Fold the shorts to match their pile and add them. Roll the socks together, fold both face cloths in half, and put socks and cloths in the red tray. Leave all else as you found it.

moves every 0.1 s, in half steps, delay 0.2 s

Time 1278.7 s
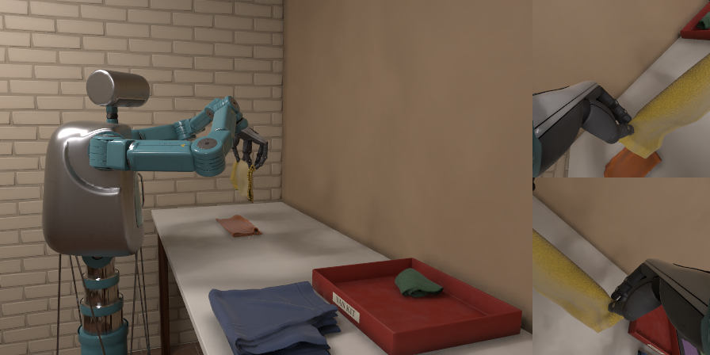C509 R491575636500600500597500525004t516529624i521548625m504547626e456551561 L477574690499600500403499474003t515471624i521453625m507454625e408539741

R498372500e515428518 L498372500
R500286500e522378537 L500286502
R500448500e505470509 L500448500
R498666498e484590472 L498666498
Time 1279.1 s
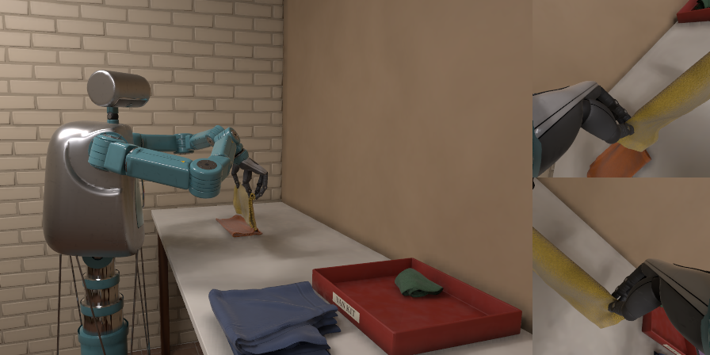C509 R491565636501600500597499525004t516529624i521548625m504547626e457542564 L477565690501600500403501474003t515471624i521453625m507454625e409531739

R502686500 L502686500
R500576500 L500576500
R494506499
L494500499
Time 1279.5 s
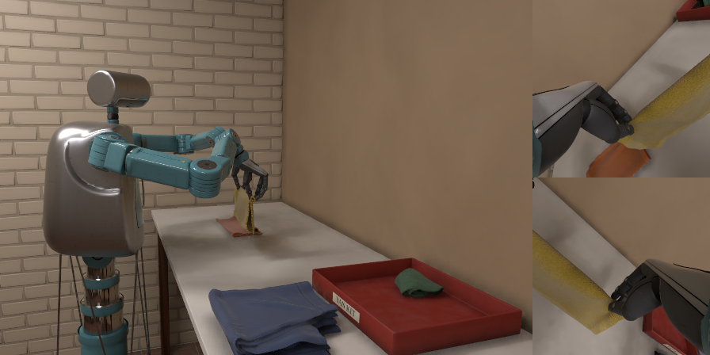C509 R491583636500600500597500526004t516529624i521548625m504547626e455555560 L477583690500600500403500474003t515471624i521453625m507454625e407544741

hold
hold
hold
hold
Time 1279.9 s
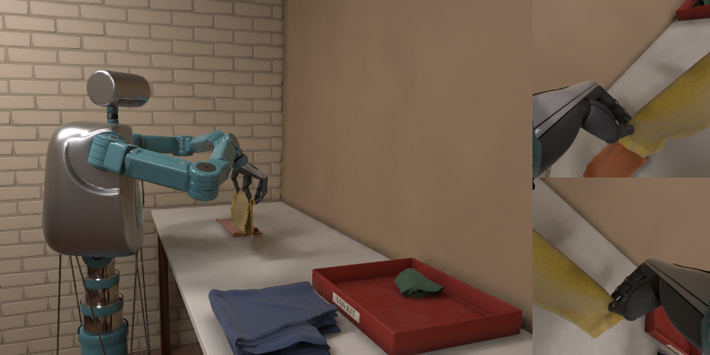C509 R490584636500600500597500526004t516529624i521548625m504547626e455555559 L476584690500600500403500474003t515471624i521453625m507454625e407544741

hold
hold
L500498500
R500500500
